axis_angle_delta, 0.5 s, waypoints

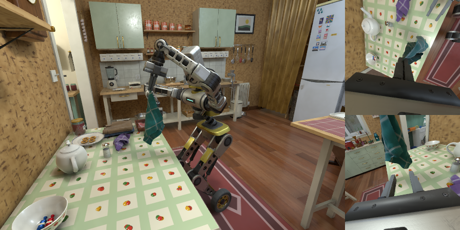R 428 44 917, 44 87 -21, 89 -45 -1, 36. L 493 195 1142, 33 -7 -94, -92 19 -34, 2. Base. Camera 796 983 1268, -45 -84 -31, -87 48 -4

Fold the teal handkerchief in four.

right position: -0.1 0.7 0.2
left position: 0.1 0.0 -0.1; rotation: 0.01 0.00 -1.00 8.5; gripper: 0.3
base: 0.0 0.0 0.0
